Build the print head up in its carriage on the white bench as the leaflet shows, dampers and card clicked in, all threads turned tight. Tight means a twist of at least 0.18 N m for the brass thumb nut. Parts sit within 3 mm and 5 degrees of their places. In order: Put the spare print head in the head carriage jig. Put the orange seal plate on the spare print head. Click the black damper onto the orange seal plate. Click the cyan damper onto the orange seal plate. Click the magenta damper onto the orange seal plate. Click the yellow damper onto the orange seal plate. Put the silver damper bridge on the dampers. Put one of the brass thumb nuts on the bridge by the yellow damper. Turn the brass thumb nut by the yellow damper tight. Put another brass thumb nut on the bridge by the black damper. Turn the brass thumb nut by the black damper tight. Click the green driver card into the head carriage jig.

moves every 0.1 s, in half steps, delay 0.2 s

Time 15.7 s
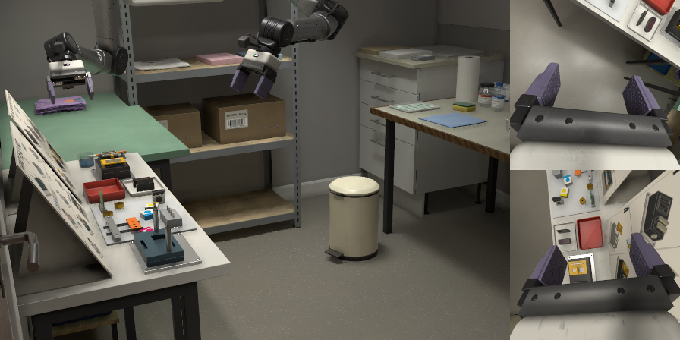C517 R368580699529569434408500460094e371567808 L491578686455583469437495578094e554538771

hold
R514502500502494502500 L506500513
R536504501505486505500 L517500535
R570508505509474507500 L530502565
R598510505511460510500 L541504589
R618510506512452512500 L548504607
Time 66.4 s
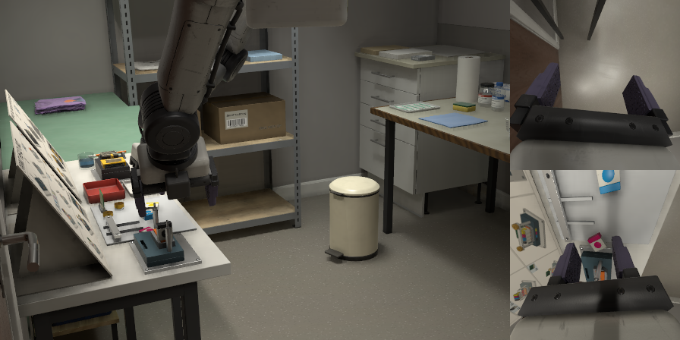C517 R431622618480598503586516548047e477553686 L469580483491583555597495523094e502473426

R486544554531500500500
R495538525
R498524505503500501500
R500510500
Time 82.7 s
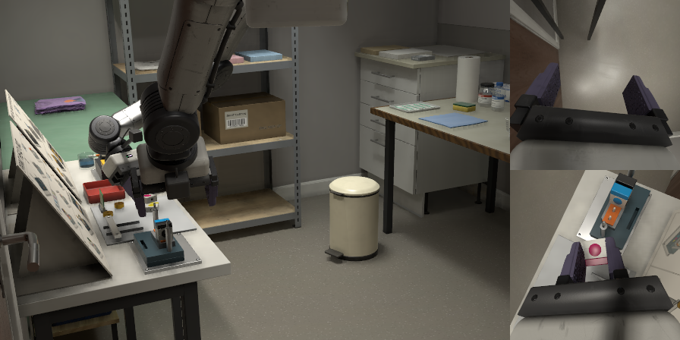C517 R434619603557568454445491417031e467557670 L468580483491583555597495523094e502473426

R509478478448448553500
R511482477447444555500
R512486479450444556500
R513492476453444557500
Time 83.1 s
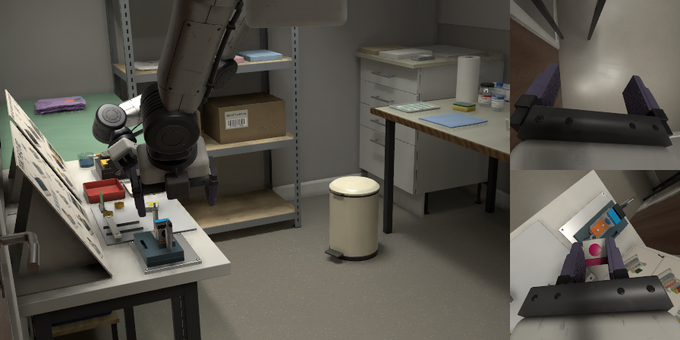C517 R435613598550570449486448416031e470557674 L468580483491583554597495523094e502473426

R513494476454444561500
R513496476455444563500
R511500477457444562500
R513504476460442563500
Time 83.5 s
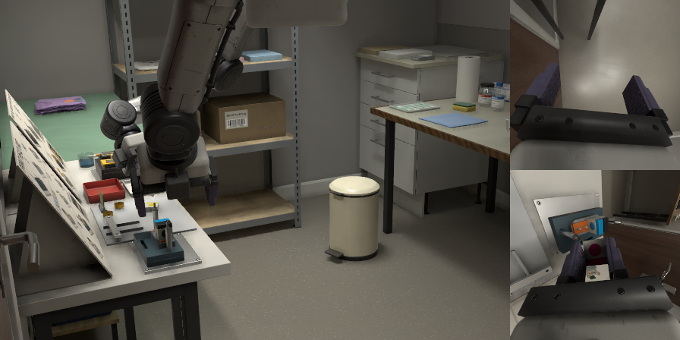C517 R438611594543571444543429444031e473558676 L468580483491583554597495523094e502473426

R512506474461442564500
R511510477463444565500
R512514479466444566500
R510520479469446564500
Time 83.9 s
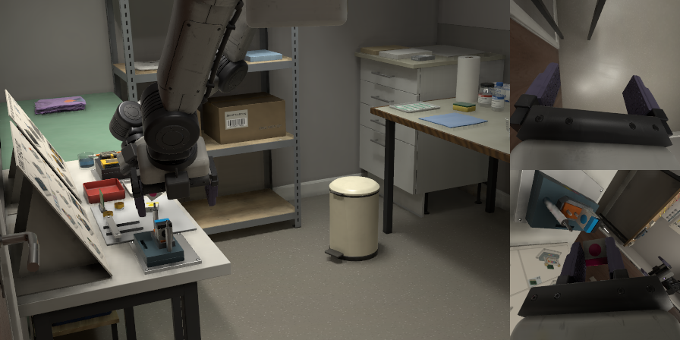C517 R441612589535571439585449490031e476559676 L468580483491583554597495523094e502473426

R507526483473452558500
R505536488480466541500
R505544493488478526500
R503548496496490513500
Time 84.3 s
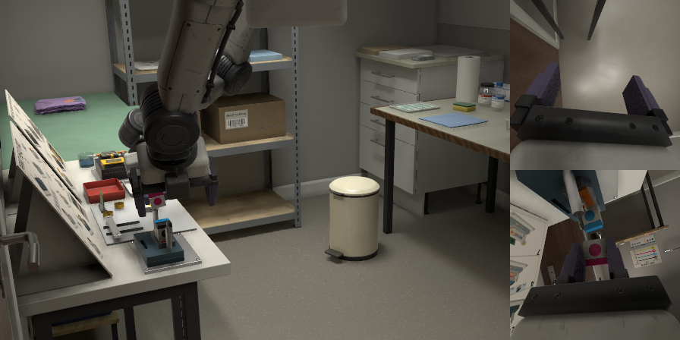C517 R442617585528570435595491530031e479560676 L468580483491583554597495523094e502473426

R501542497498496505500
R500528500
hold
hold
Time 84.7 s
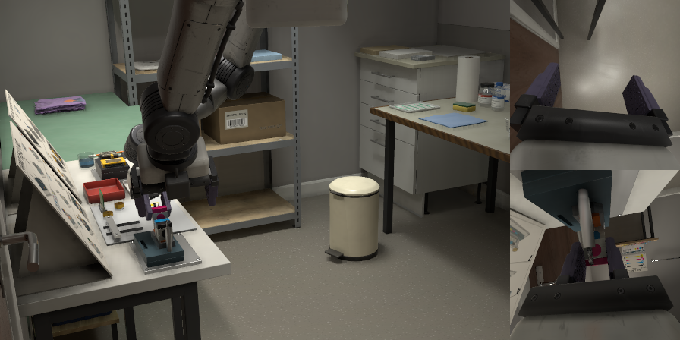C517 R443626584527570434593500537031e481563672 L468580483491583554597495523094e502473426

hold
R500500500
R499502503
R499506503
R500508500
R500510500
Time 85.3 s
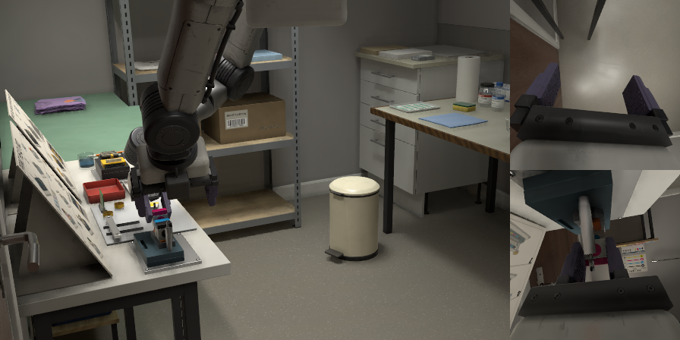C517 R443626584526570434593500537031e481563672 L468580483491583554597495523094e502473426

R500510500
R500510500
R500512500
R500518500
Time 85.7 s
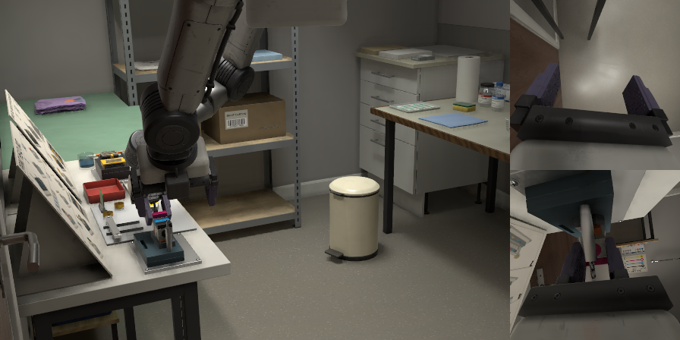C517 R443628584527570434593500537031e481564671 L468580483491583554597495523094e502473426

R502522499
R500500500501500502500
R502498499505502502500
hold
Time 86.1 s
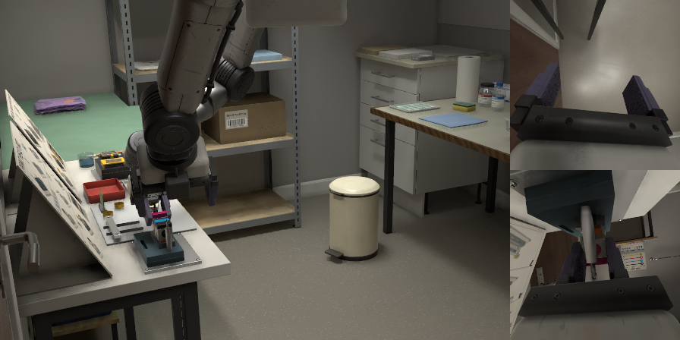C517 R443628584528568432593500538031e481564670 L468580483491583555597495523094e502473426

R499500498
hold
hold
R500494500501500502500
